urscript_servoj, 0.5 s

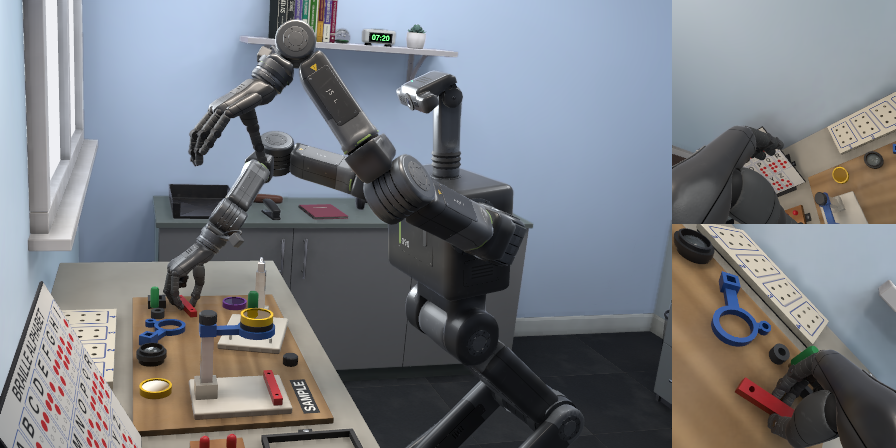R joints 111 46 -122 102 59 -47 69, 567 -215 28, 0 0 -100, 100 8 0, 14, tips 15 32 125, 24 60 126, 6 61 126, -10 41 66, -22 39 60. L joints 117 18 -50 57 57 -109 28, 595 178 443, 0 0 -100, -100 0 0, 96, tips 15 12 123, 21 -106 124, 4 -106 125, -13 -107 122, -28 -104 102. Torso joints 228. Base. Camera 973 1408 669, -42 -87 -25, -91 41 7
servoj([1.9430, 0.8030, -2.1316, 1.7854, 1.0342, -0.8197, 1.1970]) # right
rq_move(219) # right
set_thumb([0.015, 0.032, 0.125]) # right
set_index([0.024, 0.060, 0.126]) # right
set_middle([0.006, 0.061, 0.126]) # right
set_ring([-0.010, 0.041, 0.066]) # right
set_little([-0.022, 0.039, 0.060]) # right
servoj([2.0438, 0.3220, -0.8705, 0.9960, 0.9886, -1.8999, 0.4800]) # left
rq_move(0) # left
set_thumb([0.015, 0.012, 0.123]) # left
set_index([0.021, -0.106, 0.124]) # left
set_middle([0.004, -0.106, 0.125]) # left
set_ring([-0.013, -0.107, 0.122]) # left
set_little([-0.028, -0.104, 0.102]) # left
set_torso([0.228])
set_base([0.000, 0.000, 0.0000])

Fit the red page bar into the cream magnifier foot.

servoj([1.9651, 0.8065, -2.1242, 1.7994, 1.0639, -0.8235, 1.1561]) # right
rq_move(255) # right
set_thumb([0.016, 0.046, 0.120]) # right
set_index([0.023, 0.054, 0.123]) # right
set_middle([0.006, 0.054, 0.123]) # right
set_ring([-0.010, 0.041, 0.060]) # right
set_little([-0.020, 0.040, 0.055]) # right
servoj([2.0438, 0.3225, -0.8701, 0.9972, 0.9889, -1.9005, 0.4805]) # left
set_base([0.000, 0.000, -0.0001])
